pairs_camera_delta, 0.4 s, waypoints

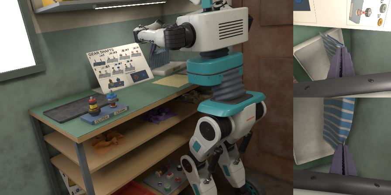R 171 -404 1921, -29 61 74, -66 -69 30, 2. L 39 -339 1782, -18 54 83, -65 -69 31, 3. Base. Camera 429, -14 -94 -31

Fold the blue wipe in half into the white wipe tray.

R: position x=-13 y=-12 z=+62 rotation rx=+6.2 ry=-3.1 rz=+4.8 grip=-2 | L: position x=-10 y=-10 z=+59 rotation rx=+7.2 ry=-2.2 rz=+4.4 grip=+2
